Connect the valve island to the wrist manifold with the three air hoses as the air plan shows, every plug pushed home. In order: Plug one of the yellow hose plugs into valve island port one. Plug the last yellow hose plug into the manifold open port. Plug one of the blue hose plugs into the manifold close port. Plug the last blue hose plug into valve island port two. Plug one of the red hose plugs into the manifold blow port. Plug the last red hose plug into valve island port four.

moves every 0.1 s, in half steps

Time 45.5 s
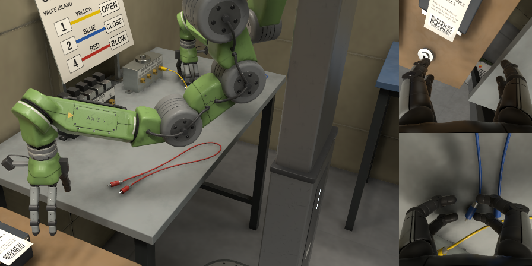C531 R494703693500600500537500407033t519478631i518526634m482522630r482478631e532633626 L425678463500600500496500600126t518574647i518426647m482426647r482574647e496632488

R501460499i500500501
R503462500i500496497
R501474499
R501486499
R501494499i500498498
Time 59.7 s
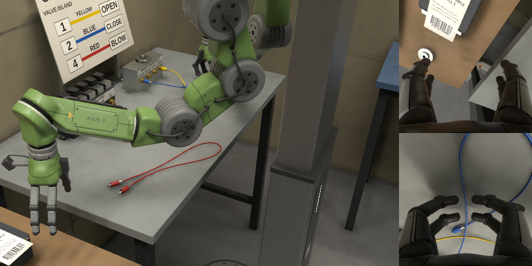C531 R515699688500600499571500429020t519482630i518518630m482518630r482482630e543635617 L425678463500600500496500600126t518574647i518426647m482426647r482574647e495633488

R504532501t500503500i500497500m500498500r500502500
R501528499t500505500i500495500m500495500r500505500
R501520499t500505500
R501510499t500504500i500495500m500495500r500505500
Rt500503500i500495500m500495500r500505500
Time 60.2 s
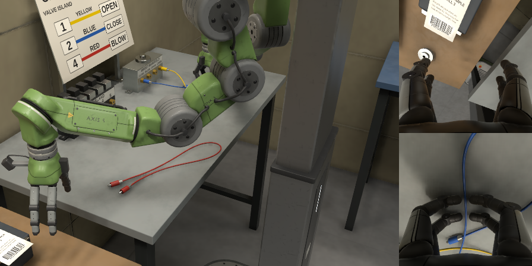C531 R515706689500600500574500433011t519487630i518514630m482514630r482486630e543637617 L425678463500600500496500600126t518574647i518426647m482426647r482574647e495633488

Ri500495500
Rt500503500i500495500m500496500r500504500
Rt500503500i500495500m500496500r500504500
Rt500504501i500496501m500496501r500504501
Rt500504501i500496501m500496501r500504501
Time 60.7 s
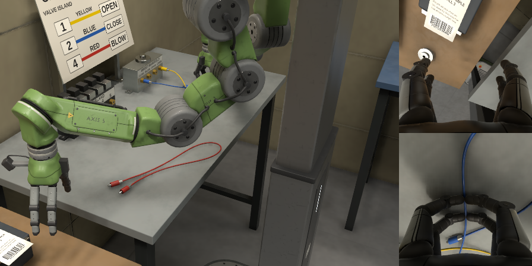C531 R515705689500600500574500432000t519491630i518506631m482508630r482492630e543637617 L425678463500600500496500600126t518574647i518426647m482426647r482574647e495633488

Rt500504500i500495500m500495500r500505500
Rt500505499i500494499m500494499r500506499
Rt500501499i500498499m500496499r500502499
Rt500505497i500493496m500493496r500507496
R503504497t500508494i500488492m500488492r500512492
R501490501t500510493i500485490m500485490r500515490
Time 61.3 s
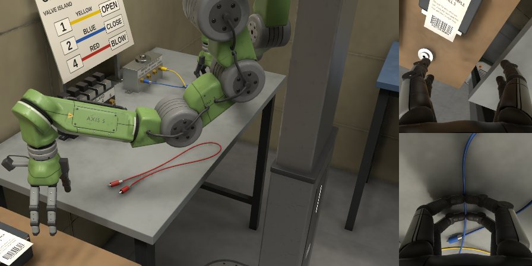C531 R515705689500600500574500433000t519492632i518506632m482507632r482493632e543637617 L425678463500600500496500600126t518574647i518426647m482426647r482574647e495633488

R498476509
R488468522500498500500
R480472533500496500500
R472484548500494500500
R468496555500492500500
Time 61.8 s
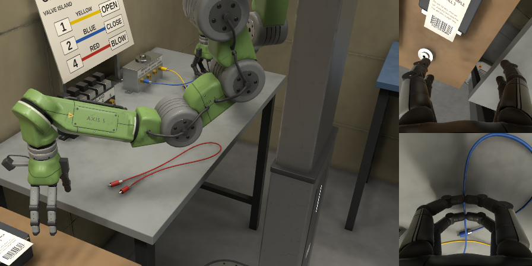C531 R511700696501600500576499435000t519492632i518505632m482507632r482493632e539632625 L425678463500600500496500600126t518574647i518426647m482426647r482574647e495633488

R468504552501494501500
R475512542501494501500
R483518528
R492520514
R497514506
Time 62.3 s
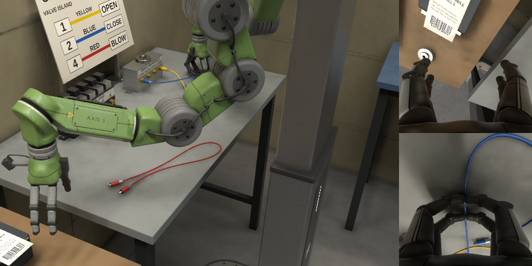C531 R505703706501600499578499438000t519492632i518505632m482507632r482493632e534626636 L425678463500600500496500600126t518574647i518426647m482426647r482574647e496633488

hold
R501500499
R501500499
hold
hold
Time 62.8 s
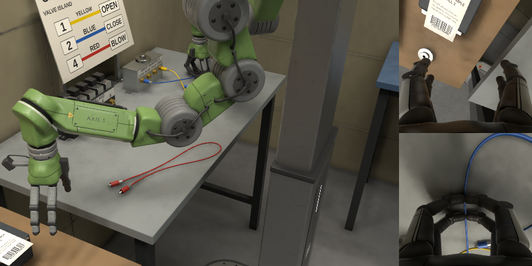C531 R504705707500600500578500438000t519492632i518505632m482507632r482493632e534626637 L425678463500600500496500600126t518574647i518426647m482426647r482574647e496633488

hold
R501500499
R501502499t500505495i500492493m500492493r500509493
Rt500495497i500505497m500504497r500497497
Rt500489499i500513499m500512499r500488499
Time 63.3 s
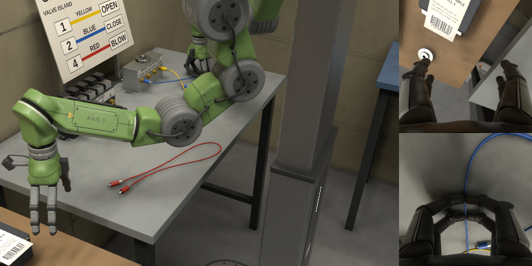C531 R504705707500600500578500438000t519492630i518506630m482508630r482492630e534627637 L425678463500600500496500600126t518574647i518426647m482426647r482574647e496633488

Rt500488500i500515500m500513500r500487500
Rr500489501
Ri500505500r500495500
Ri500501500m500501500
hold
R503496497t500499500i500502500m500501500r500499500
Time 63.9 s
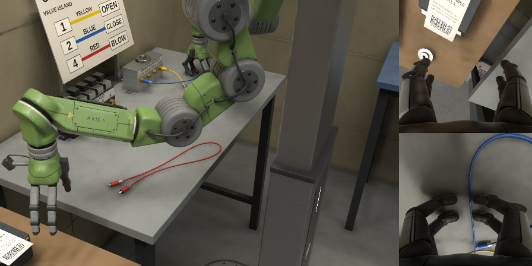C531 R504705707500600500578500438025t519479630i518520630m482520631r482480630e534627637 L425678463500600500496500600126t518574647i518426647m482426647r482574647e496633488

R503480497r500498500
R501462496500504500500t500499500
R501458484500518500500m500501500
R503466467500534500500
R502480453500548500500
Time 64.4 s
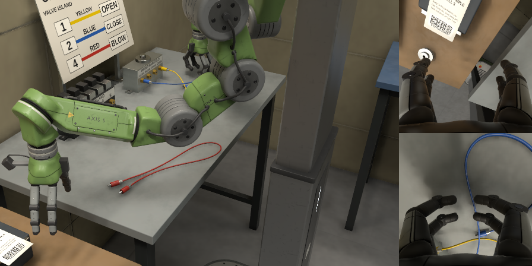C531 R505698703500600501570500428027t519478630i518522630m482522631r482478630e535628632 L425678463500600500496500600126t518574647i518426647m482426647r482574647e496633488

R502490445499560501500
R500498441497564500500
R500500441499564499500
R499498442499564499500
R498498441500564500500
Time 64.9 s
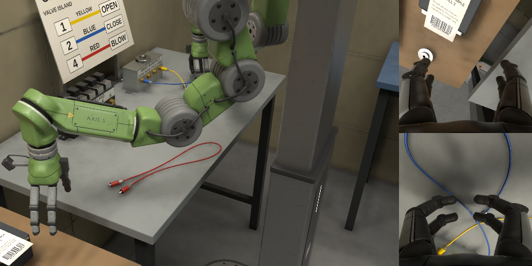C531 R505696688500600501519501402028t519478630i518522630m482522631r482478630e539635619 L425678463500600500496500600126t518574647i518426647m482426647r482574647e496633488

R496498442499562501500
R498498446497558500500
R497500459497544500500
R499500472500530500500
R499500483500516500500
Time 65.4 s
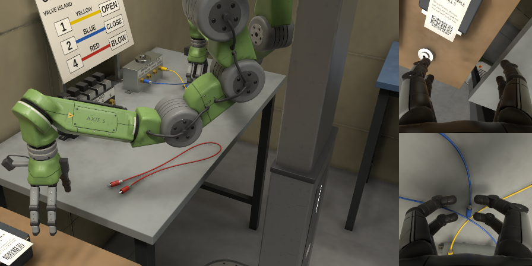C531 R504696676500600501473501404028t519478630i518522630m482522631r482478630e542639609 L425678463500600500496500600126t518574647i518426647m482426647r482574647e495633488

hold
hold
hold
R509512487500510500500e505518491 Le499510499
R516526477500518500500
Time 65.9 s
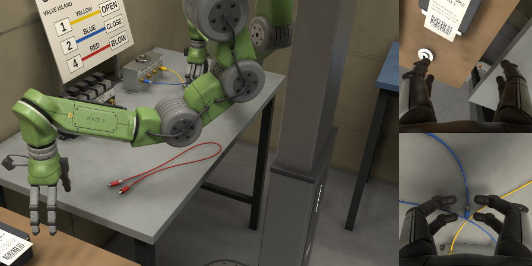C531 R504697674500600501468501405028t519478630i518522630m482522631r482478630e542641607 L425678463500600500496500600126t518574647i518426647m482426647r482574647e495633488

R517534478500516500500
R509530490500512500500
R497528497
R483520506
R474510511
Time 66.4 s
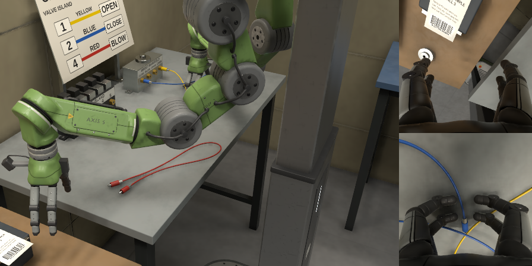C531 R505704672500600500460500408028t519478630i518522630m482522631r482478630e543644606 L425678463500600500496500600126t518574647i518426647m482426647r482574647e495634488

R472502512t500503500i500497500m500497500r500502500
R474502511t500505500i500495500m500495500r500505500
R479504508
R490502505t500503500i500495500m500495500r500505500
R499502501t500502501i500496501m500496501r500504501
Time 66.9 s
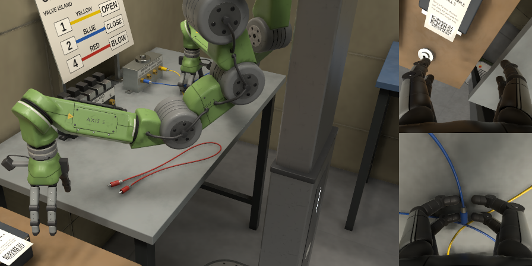C531 R498706675500600500460500408018t519483630i518517630m482517630r482482630e539643610 L425678463500600500496500600126t518574647i518426647m482426647r482574647e495634488

Rt500502500i500496500m500496500r500504500
Rt500503500i500495500m500495500r500505500
Rt500503500i500495500m500495500r500505500
Rt500503500i500495500m500500501r500499500
Rt500504500i500495500m500501500r500499500
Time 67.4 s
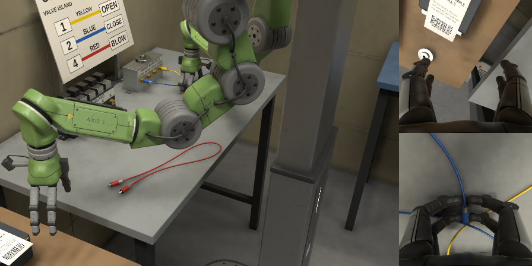C531 R498705675500600500460500408007t519487631i518510630m482513631r482486631e539643610 L425678463500600500496500600126t518574647i518426647m482426647r482574647e495634488

Rt500504500i500495500
Rt500504500i500495500
Rt500504500i500495500
Rt500504500i500495500
Rt500504500i500497500
